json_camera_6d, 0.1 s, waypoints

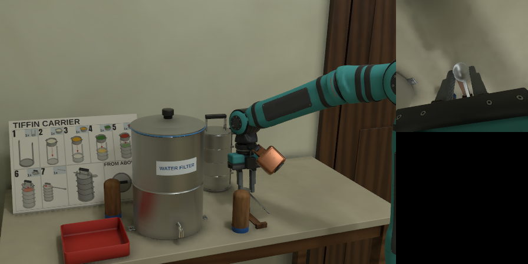R 158 187 1521, 3 99 16, 95 -7 30, 29. Base. Camera 679, 2 -96 -29
{"arm": {"position": [0.158, 0.187, 1.521], "rotation": [-0.309, -0.139, 0.941, 0.951, -0.074, 0.301], "gripper": 0.029}, "base": [0.000, 0.000, 0.000]}

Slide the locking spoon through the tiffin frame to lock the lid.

{"arm": {"position": [0.222, 0.123, 1.560], "rotation": [0.108, -0.144, 0.984, 0.994, 0.049, -0.102], "gripper": 0.020}, "base": [0.001, -0.001, 0.000]}
